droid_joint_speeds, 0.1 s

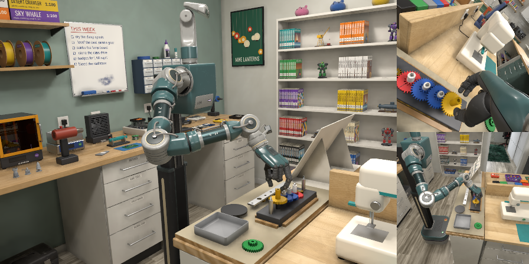R joints 33 46 -44 111 27 -78 52, 543 -181 131, -1 -1 -100, 100 -9 -1, 32, tips 15 23 124, 23 71 125, 6 71 125, -10 40 66, -21 39 60. Torso joints 837. Base. Camera 990 -1192 550, -59 78 -20, 80 60 -5

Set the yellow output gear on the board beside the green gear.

[-0.15, -0.04, -0.05, -0.12, -0.16, 0.20, 0.03, 0.66, 0.000, 0.000, 0.000, 0.000, 0.000, 0.000, 0.000, 0.000, 0.000, 0.000, 0.000, 0.000, 0.000, 0.000, 0.000, 0.000, 0.000, 0.000, 0.00]
